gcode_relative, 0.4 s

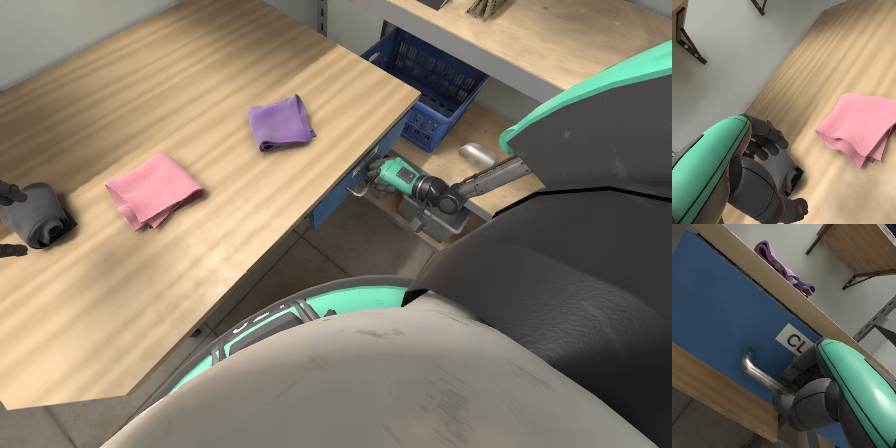R 360 -331 695, 47 18 -87, 81 32 50, 0, tips 15 42 122, 19 56 124, 4 56 124, -12 58 122, -27 59 109. L 425 265 954, 14 -2 -99, -98 16 -14, 62, tips 15 -9 125, 21 -86 126, 4 -86 126, -13 -86 122, -28 -88 109. Base. Head -30 62. Camera 98 -32 1293, 31 -23 -92, -50 -87 5

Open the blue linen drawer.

T1 G91 G1 X-19.5 Y-7.5 Z0.0
T2 G91 G1 X0.0 Y0.0 Z0.0 A0.0 B0.0 C0.0 S62.3
